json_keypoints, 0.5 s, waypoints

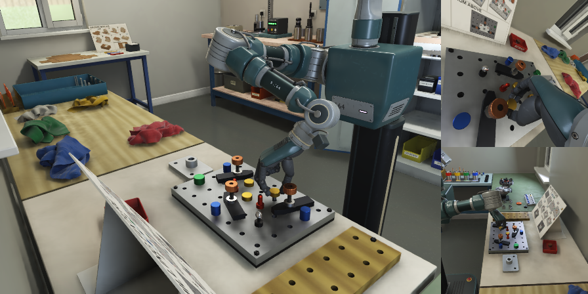R 431 30 32, 1 0 -100, 74 -67 1, 20, tips 14 27 124, 24 62 125, 6 62 125, -10 42 56, -22 42 51. Base. Camera 965 540 484, -54 -74 -41, -80 60 -4
{"arm": {"points": [430.2, 29.8, 151.9, 416.8, 43.3, 31.8, 446.1, 16.6, 32.0], "thumb": [13.8, 27.4, 124.4], "index": [23.8, 62.3, 125.4], "middle": [6.3, 61.9, 124.8], "ring": [-9.7, 42.1, 55.8], "little": [-22.0, 41.5, 50.7]}, "base": [0.0, 0.0, 0.000]}

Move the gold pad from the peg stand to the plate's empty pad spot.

{"arm": {"points": [430.5, 29.7, 146.1, 422.4, 38.4, 26.0, 441.0, 21.4, 26.1], "thumb": [17.8, 49.4, 118.5], "index": [21.9, 50.8, 121.6], "middle": [5.7, 53.6, 121.6], "ring": [-10.2, 42.7, 55.8], "little": [-21.3, 40.7, 51.1]}, "base": [-0.1, 0.0, 0.000]}
